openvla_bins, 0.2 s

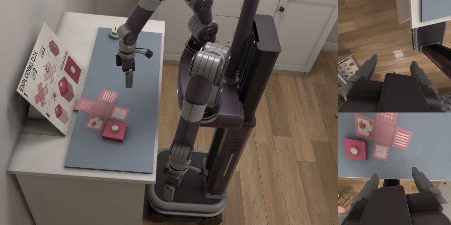R -178 -154 1602, -9 64 76, -21 -76 62, 94. L 19 265 1356, -9 65 76, 41 -67 62, 94. Base. Camera 1315, 9 -64 -76

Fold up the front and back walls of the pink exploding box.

122 129 135 130 117 114 247 104 107 143 125 148 152 247 128 128 128
